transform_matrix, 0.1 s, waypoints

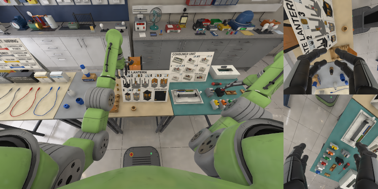R 404 -607 316, 0 0 -100, 86 51 0, 126, tips 18 -74 147, 18 74 147, -18 74 147, -18 -74 147. L 609 111 308, 0 0 -100, -97 23 0, 20, tips 18 18 147, 18 -18 147, -18 -18 147, -18 18 146. Base. Head -2 56. Camera 110 -7 801, 55 -2 -83, -4 -100 0
right matrix: -0.513 0.858 -0.002 0.404 0.858 0.513 0.004 -0.607 0.005 0.001 -1.000 0.316; gripper: 0.126; thumb: 0.018 -0.074 0.147; index: 0.018 0.074 0.147; middle: -0.018 0.074 0.147; ring: -0.018 -0.074 0.147
left matrix: -0.231 -0.973 0.003 0.609 -0.973 0.231 0.004 0.111 -0.005 -0.002 -1.000 0.308; gripper: 0.020; thumb: 0.018 0.018 0.147; index: 0.018 -0.018 0.147; middle: -0.018 -0.018 0.147; ring: -0.018 0.018 0.146
base: 0.000 0.000 0.000
head: -0.042 0.980

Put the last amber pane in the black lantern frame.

right matrix: -0.513 0.858 0.001 0.400 0.858 0.513 0.003 -0.606 0.002 0.003 -1.000 0.318
left matrix: -0.247 -0.969 -0.003 0.587 -0.969 0.247 0.003 0.131 -0.002 0.004 -1.000 0.294; index: 0.018 -0.019 0.147; ring: -0.018 0.019 0.146
head: -0.037 0.972
